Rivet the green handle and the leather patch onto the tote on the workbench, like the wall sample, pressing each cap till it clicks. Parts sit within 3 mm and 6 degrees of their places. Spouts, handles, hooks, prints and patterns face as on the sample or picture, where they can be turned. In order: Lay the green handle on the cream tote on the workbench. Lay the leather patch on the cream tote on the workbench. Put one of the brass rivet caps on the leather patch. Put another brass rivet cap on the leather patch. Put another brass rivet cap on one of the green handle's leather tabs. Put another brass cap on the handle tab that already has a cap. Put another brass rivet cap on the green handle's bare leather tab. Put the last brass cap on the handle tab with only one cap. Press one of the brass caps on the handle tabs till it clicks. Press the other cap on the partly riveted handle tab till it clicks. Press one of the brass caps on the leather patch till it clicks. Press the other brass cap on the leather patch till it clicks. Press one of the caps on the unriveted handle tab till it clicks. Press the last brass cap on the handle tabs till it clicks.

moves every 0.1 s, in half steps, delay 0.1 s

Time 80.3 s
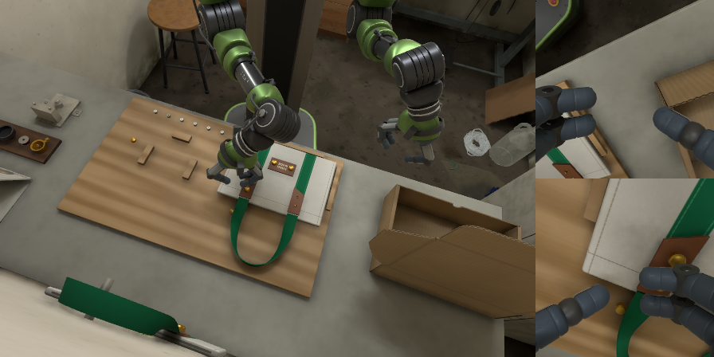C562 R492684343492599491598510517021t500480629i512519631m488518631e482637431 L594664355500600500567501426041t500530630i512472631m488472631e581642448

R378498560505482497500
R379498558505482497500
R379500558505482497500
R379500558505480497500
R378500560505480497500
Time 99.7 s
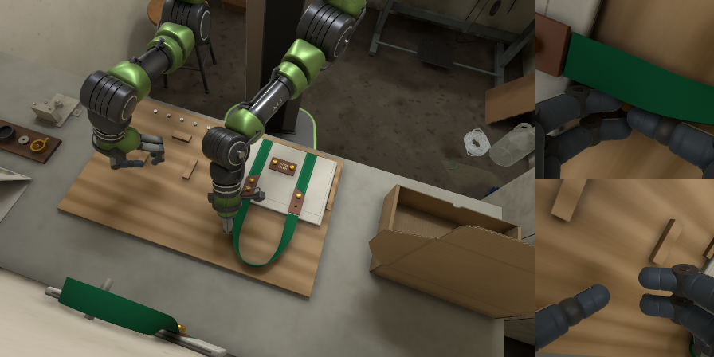C562 R443675349533594510590466527021t500480629i512518630m488518630e463637430 L492695325500600509501509400000t500511629i512490631m488498630e544619405

hold
hold
L495498503
L489494503
L484476504500496500500
L489458503500492500500
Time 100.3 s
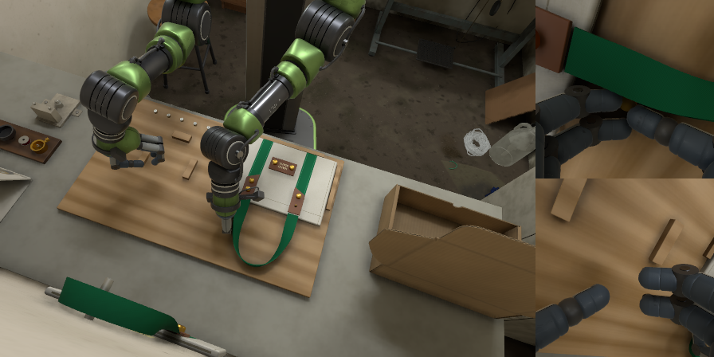C562 R443675349533594510590466527021t500480629i512518630m488518630e463637430 L491695325500600509501509400000t500511629i512490631m488498630e543619405

L505438503500482500500
L529432506500472500500
L556446509498462499500i500504498
L576466510498456499500t500498499
L589484509496454499500t500497499m500501500
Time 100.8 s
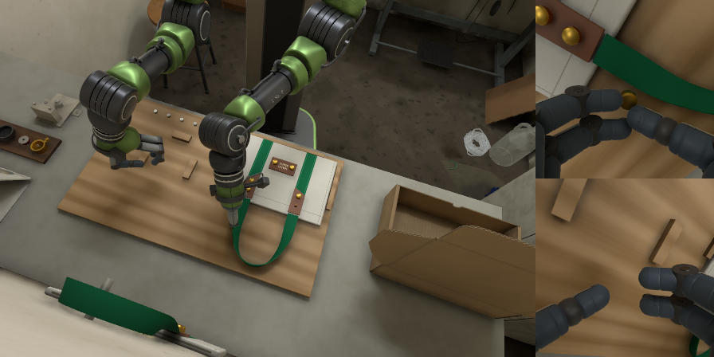C562 R443675349533594510590466527021t500480629i512518630m488518630e463637430 L495684326498600508519509402000t500510629i512490631m488498630e545621407

L593494509496454499500t500496498i500505498m500502499
L593498509496454499500
L593500509497452497500t500495497i500506497
L593498509497452497500
L593498509499452498500m500502499
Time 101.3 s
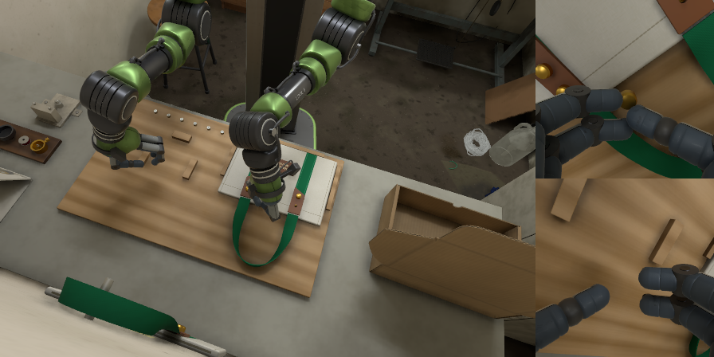C562 R443675349533594510590466527021t500480629i512518630m488518630e463637430 L514683327497600505551506414000t500510629i512490632m488499629e554628412

L591500508499456498500
L585504508499458498500
L567508506499468498500
L544512506499478498500
L524510502499488498500
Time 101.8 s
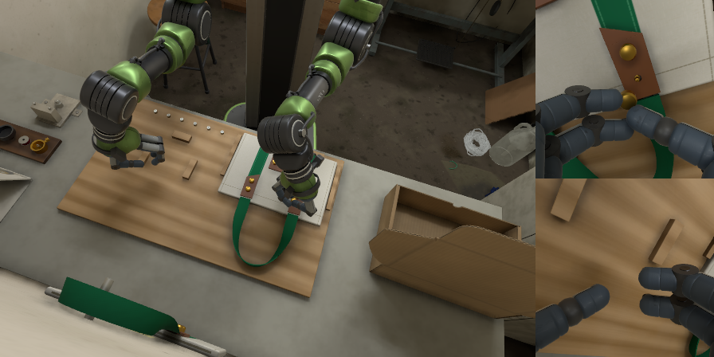C562 R443675349533594510590466527021t500480629i512518630m488518630e463637430 L531684329497600502574504433000t500510629i512490631m488500629e560632415

hold
hold
L501498502
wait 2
L499506502499500498500
L498514499497500495500
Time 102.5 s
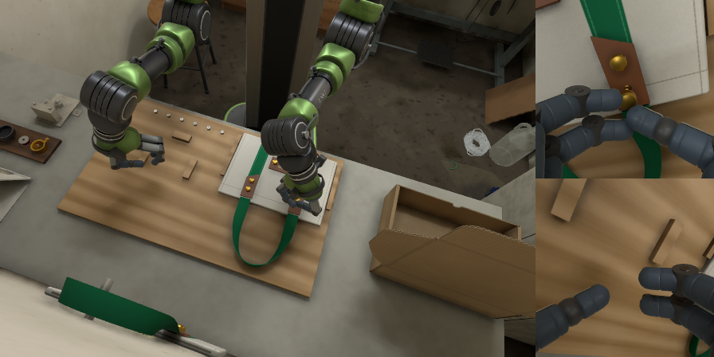C562 R443675349533594510590466527021t500480629i512518630m488518630e463637430 L533685329498600502576503436000t500510629i512490631m488500629e561632416

L498520499
L498520499497500497500
L499516502
L501514502
L503510503
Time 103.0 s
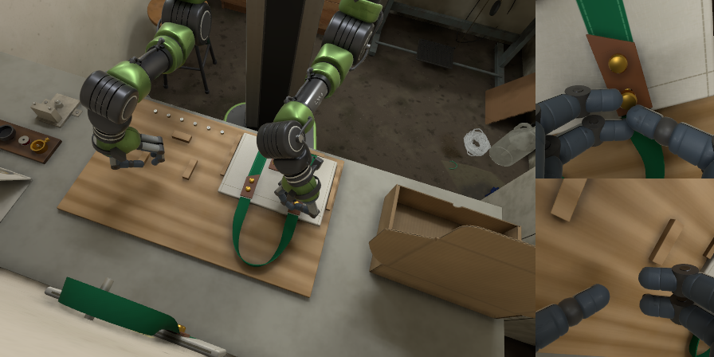C562 R443675349533594510590466527021t500480629i512518630m488518630e463637430 L532688328500600500576500436000t500510629i512490631m488500629e560632416

L501508502
hold
hold
hold
Lt500496498i500505497
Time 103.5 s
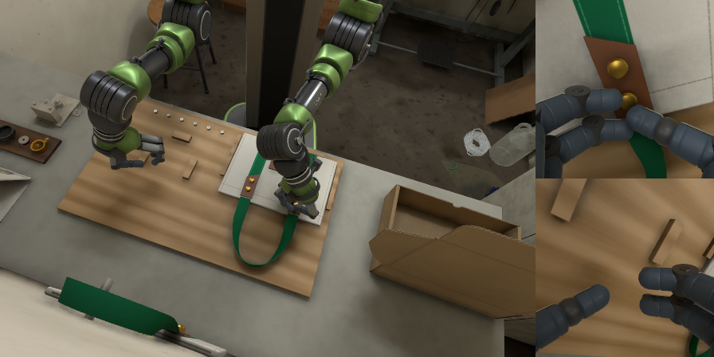C562 R443675349533594510590466527021t500480629i512518630m488518630e463637430 L532690328500600500577500436000t500510629i512490631m488500629e560632416

Lt500499499i500502499m500501500
Lt500501500i500499500m500499500
Lt500502500i500498500m500498500
Lt500504500i500496500m500496500
Lt500508500i500492499m500488500
Lt500508500m500484501
Lm500486501
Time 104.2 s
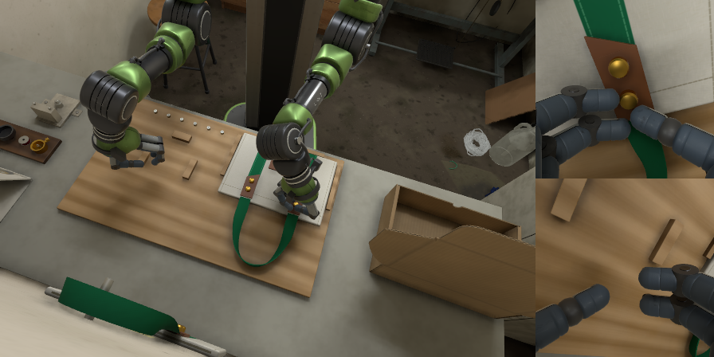C562 R443675349533594510590466527021t500480629i512518630m488518630e463637430 L532690329500600500577500436006t500514629i512486631m488496629e560632416

hold
Lm500496501
hold
hold
L502484501t500508500i500491500m500490500
L499470504t500517505i500483505m500482505
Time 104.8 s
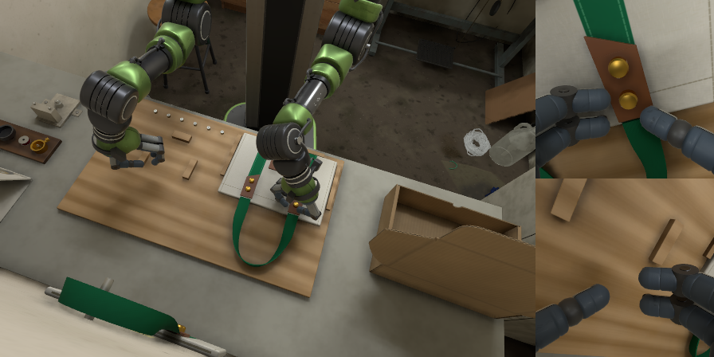C562 R443675349533594510590466527021t500480629i512518630m488518630e463637430 L532690329500600500577500436021t500520629i512481631m488482631e560632416

L483458524500498500500t500523516i500480514m500479514
L465456544500496500500m500485513
L459464551500494500500
L463478546i500495504m500495504
L478490529m500497502
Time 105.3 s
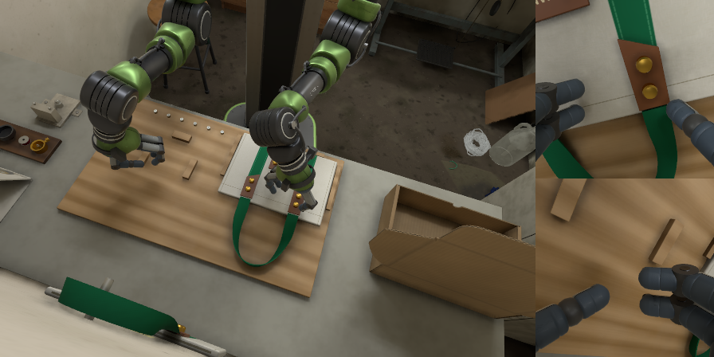C562 R443675349533594510590466527021t500480629i512518630m488518630e463637430 L528683334500600499578500437067t500544644i512460644m488460644e560633419

hold
hold
L501498502
hold
hold
L501504502
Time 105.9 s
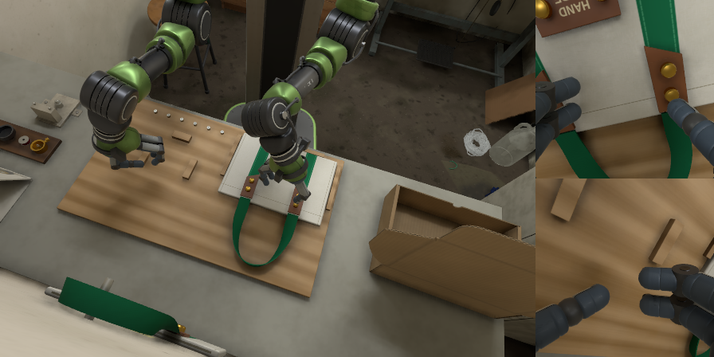C562 R443675349533594510590466527021t500480629i512518630m488518630e463637430 L525682337500600500578500438071t500544645i512456646m488457646e559633420

L499510502
L502520501
L502524501
L502528501
L501528502
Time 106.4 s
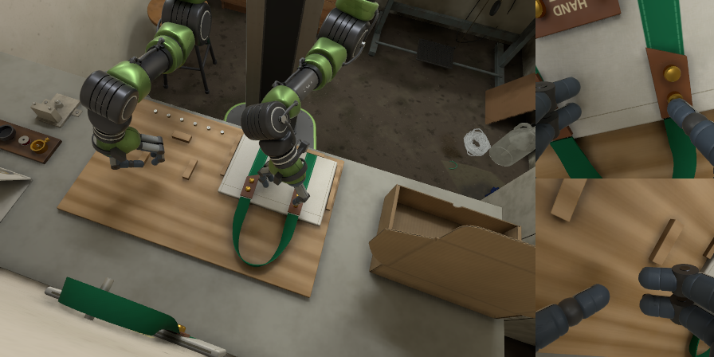C562 R443675349533594510590466527021t500480629i512518630m488518630e463637430 L525685337500600500578500438071t500544645i512456646m488457646e559633420

L501532502
L503536503
L503536503
hold
L503534503
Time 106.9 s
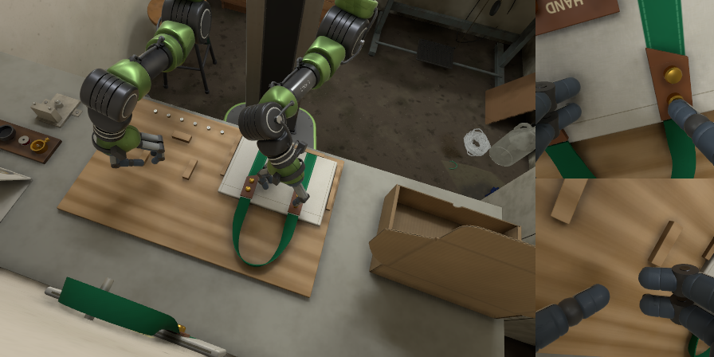C562 R443675349533594509590466527021t500480629i512518630m488518630e463637429 L525686337503600497579495438071t500545643i512456646m488457646e558633420

L503532503508500508500t500500502
L503532503
Lt500500503
hold
L503526503
L505518503t500500503
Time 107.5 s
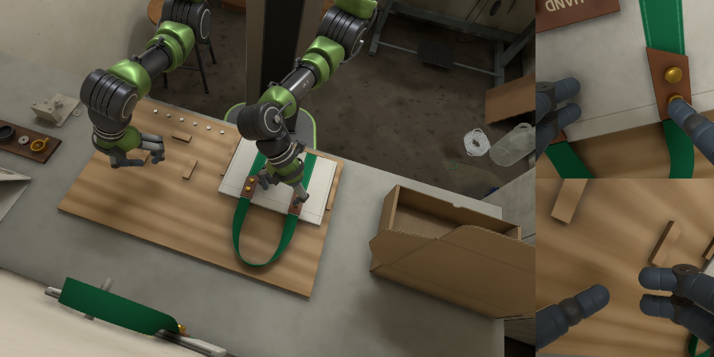C562 R443675349533594509590466527021t500480629i512518630m488518630e463637429 L525686337504600496579494439071t500545644i512456646m488457646e558633420

L505504503
L505490503
L503478503
L503472503
L506470510t500500499
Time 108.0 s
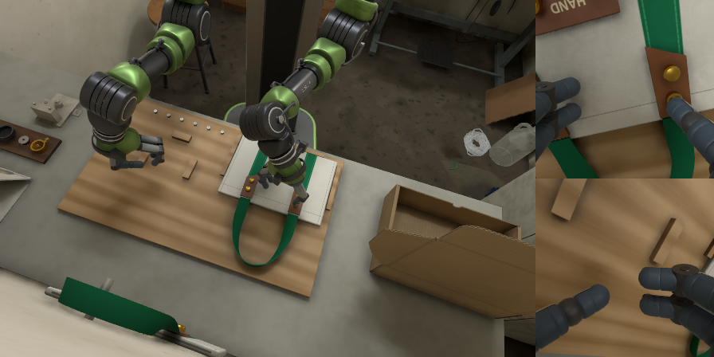C562 R443676348533594510590466527021t500480629i512518630m488518630e463637429 L525684337501600499579498439071t500544647i512456646m488457646e559633420

L508478523t500500498
L510492534
L510508538
L510520532
L507526519
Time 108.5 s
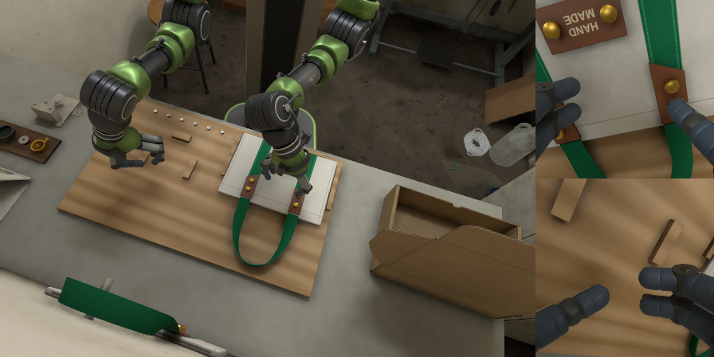C562 R443675349533594510590466527021t500480629i512518630m488518630e463637430 L526682342500600500579500438071t500544645i512456646m488457646e561635423

L504530507
L503530503
L502530501
L503536503
L503536503
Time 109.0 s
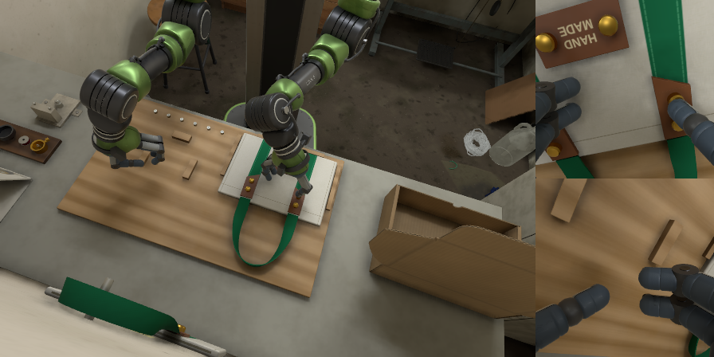C562 R443675349533594509590466527021t500480629i512518630m488518630e463637430 L527686343501600498579498439071t500544644i512456646m488457646e562636425

L503536503
hold
Lt500500502
Lt500501503
hold
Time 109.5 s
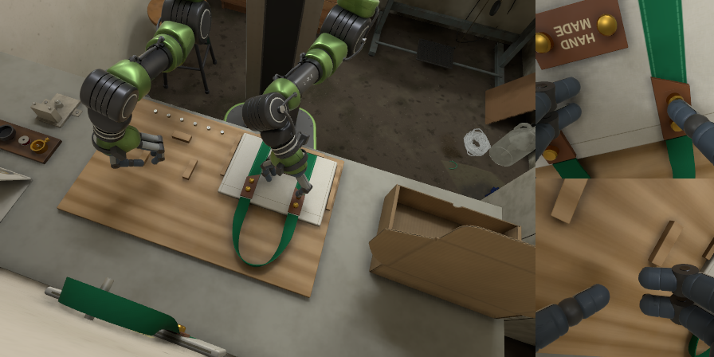C562 R443675349533594509590466527021t500480629i512518630m488518630e463637429 L527687343503600496579495439070t500544643i512456646m488457646e561636426

L503530503
L503522503t500501503
L503512503
L503496503
L504482501
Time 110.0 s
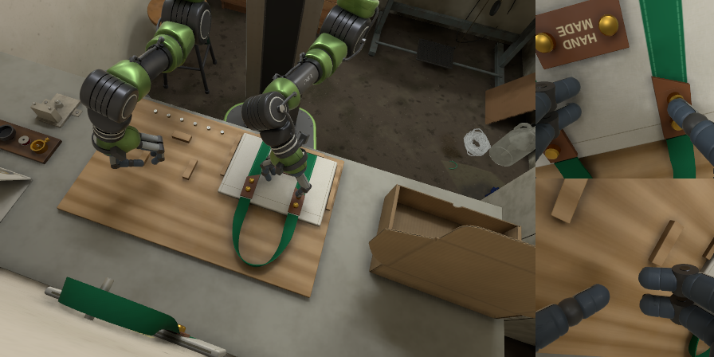C562 R443675349533594509590466527021t500480629i512518630m488518630e463637429 L527686343503600497579495439071t500545645i512456646m488457646e561636426

L504474501
L503470505
L497474526t500500499
L493484548
L487496577t500499498
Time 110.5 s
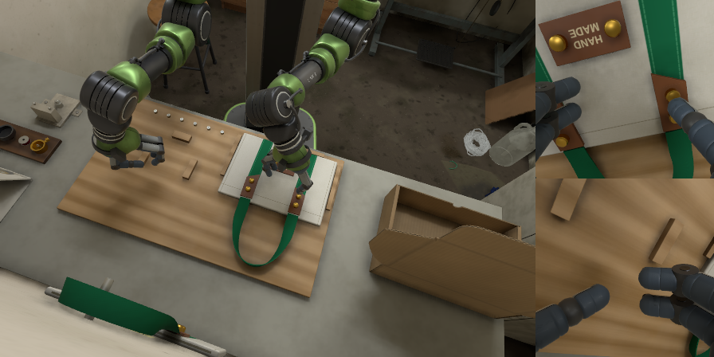C562 R443675349533594510590466527021t500480629i512518630m488518630e463637430 L527682345500600500579500438071t500545646i512456646m488457646e562636426

L484504597
L484510597t500500499
L486514583
L492520554
L497526526
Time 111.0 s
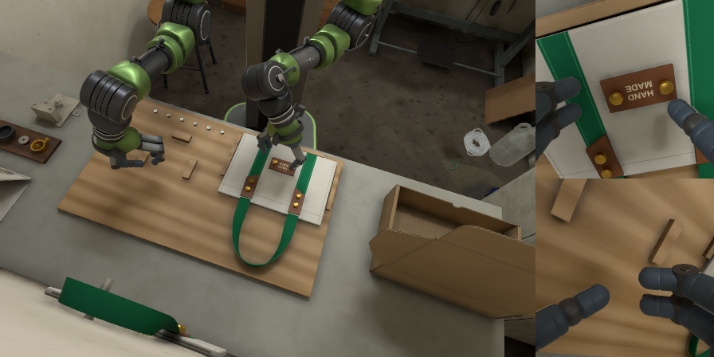C562 R443675349533594510590466527021t500480629i512518630m488518630e463637430 L523683362500600499579500438071t500544645i512456646m488457646e566639437

L500530508
L501530502
L501532502
L502536501t500499501
L504536501
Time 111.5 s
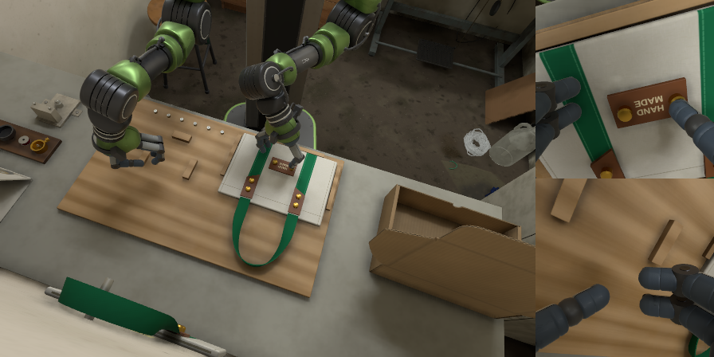C562 R443675349533594509590466527021t500480629i512518630m488518630e463637430 L523686364501600498579498439072t500546643i512456646m488457646e567640439

L504534501
Lt500498503
hold
hold
L504522501t500498503
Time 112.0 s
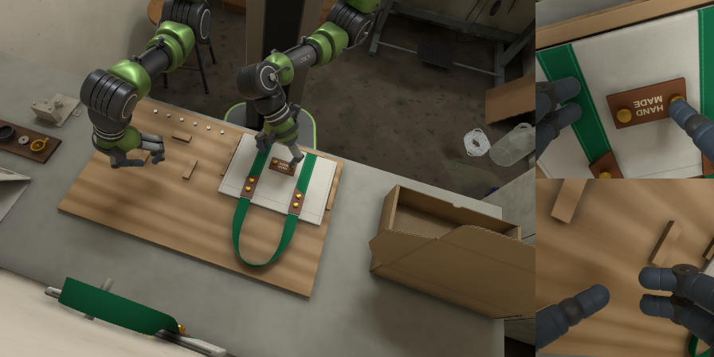C562 R443675349533594509590466527021t500480629i512518630m488518630e463637429 L523686364504600496579494439071t500545644i512456646m488457646e567640439

L504510501
L504496501
L504482501
L504474501
L499470504
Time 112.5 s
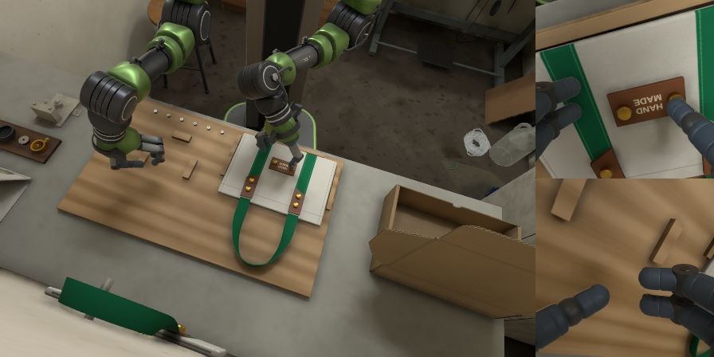C562 R443676348533594510590466527021t500480629i512518630m488518630e463637429 L523685364502600499579498439070t500544646i512456646m488457646e567640438

L480474511t500501499
L458484518
L440500521t500501498
L438514523
L455524515
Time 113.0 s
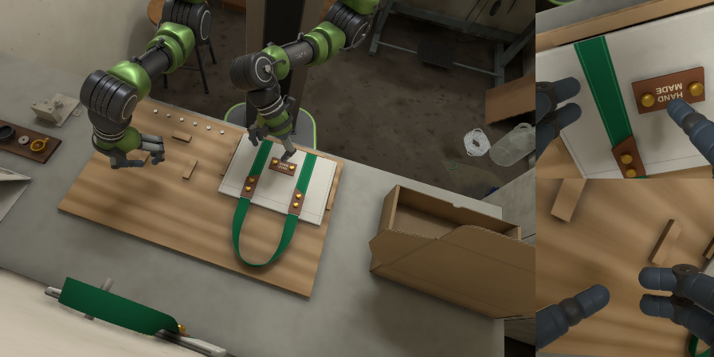C562 R443675349533594509590466527021t500480629i512518630m488518630e463637430 L516682367500600500579500438071t500544645i512456646m488457646e565639437

L477528510
L495530505
L501530502
L504532501
L504536501t500500501
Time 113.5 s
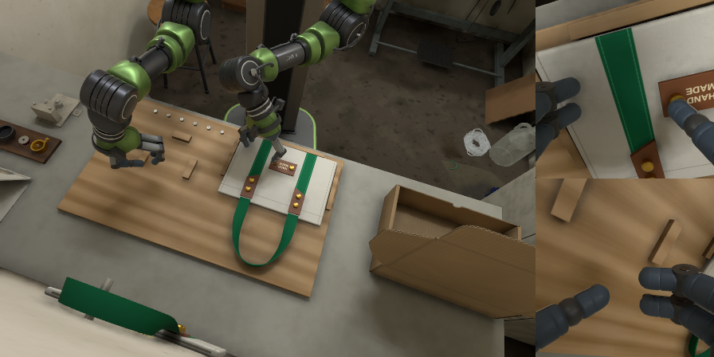C562 R443675349533594509590466527021t500480629i512518630m488518630e463637430 L512686368501600499579499439071t500545644i512456646m488457646e562638436

L504534501t500499502
hold
hold
Lt500499503
hold
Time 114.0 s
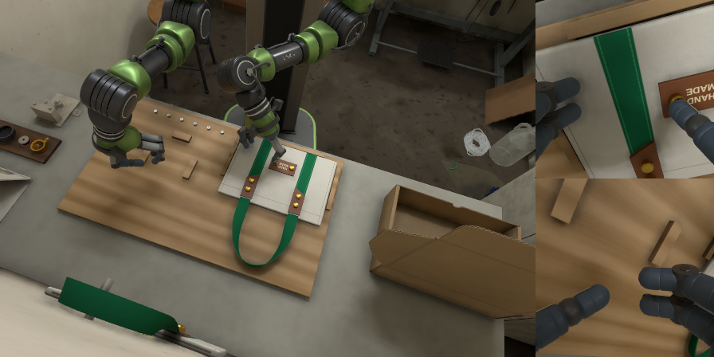C562 R443675349533594509590466527021t500480629i512518630m488518630e463637429 L511687368503600496579495439072t500545643i512456646m488457646e561638436

hold
L506522502t500498503
L506510502
L506496502t500498503
L506482502
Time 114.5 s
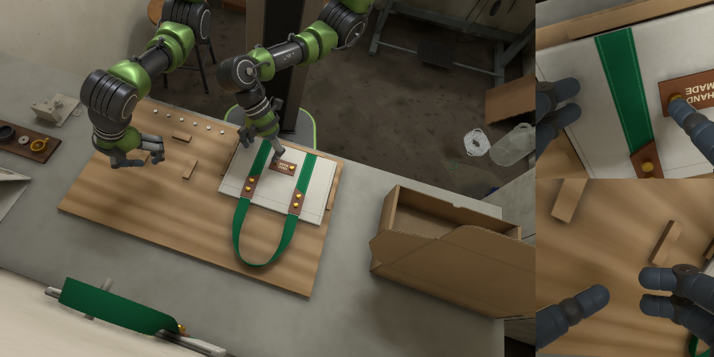C562 R443675349533594509590466527021t500480629i512518630m488518630e463637429 L511686368503600497579495439071t500545645i512456646m488457646e561638436

L504474501
L500470500
L487474488t500501498
L470484473
L447494451
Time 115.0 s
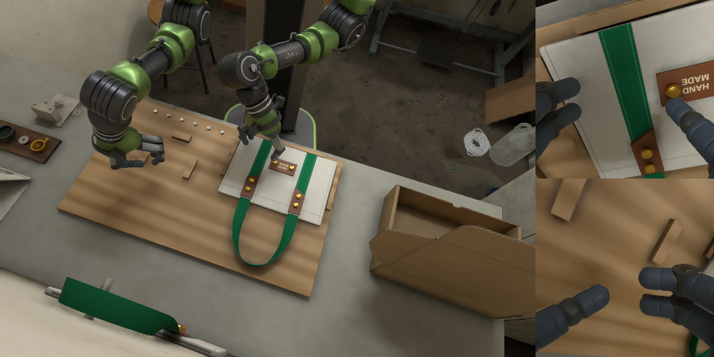C562 R443675349533594509590466527021t500480629i512518630m488518630e463637429 L510681367500600500579500438070t500544646i512456646m488457646e561638435

L430502436
L428508437
L439514448
L463520469
L485524486
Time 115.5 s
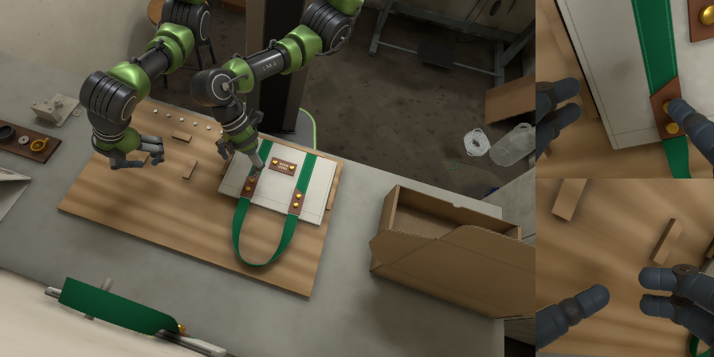C562 R443675349533594510590466527021t500480629i512518630m488518630e463637430 L497683355500600500579500438071t500544645i512456646m488457646e549631424

L499526496
L502528501
L504532501
L504536501
L504536501
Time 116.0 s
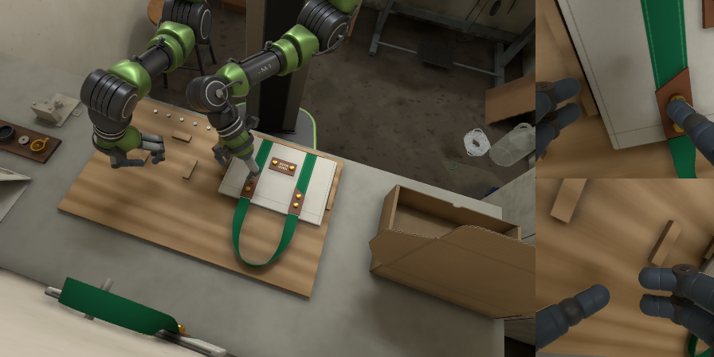C562 R443675349533594509590466527021t500480629i512518630m488518630e463637430 L496686353501600498579498439070t500544644i512456646m488457646e546629422

Lt500501501
hold
Lt500501502
hold
Lt500501503
